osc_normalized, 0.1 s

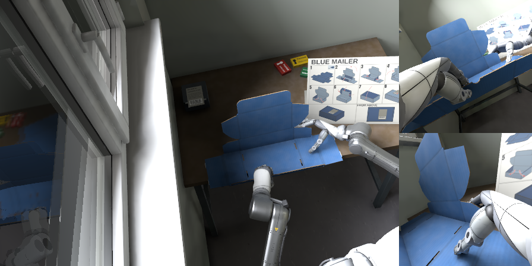R 699 5 835, 6 86 -51, 97 7 23, 104, tips 9 -9 133, 25 110 136, 6 113 136, -12 113 131. L 586 216 861, 38 -37 -85, -84 24 -48, 1, tips 17 -40 133, 23 -58 136, 5 -57 135, -11 -56 130. Base. Camera -125 539 2373, 56 -7 -82, -34 -93 -15

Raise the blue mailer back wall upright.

[0.000, 0.000, 0.000, 0.000, 0.000, 0.000, -0.95, 0.000, 0.000, 0.000, 0.000, 0.000, 0.000, 0.000, 0.000, 0.000, 0.000, 0.000, 0.000, -0.010, 0.066, 0.039, 0.043, 0.019, 0.061, 0.88, -0.003, 0.020, 0.000, -0.001, -0.021, 0.000, -0.001, -0.020, 0.000, 0.000, -0.022, 0.000, 0.000, 0.000, 0.000]
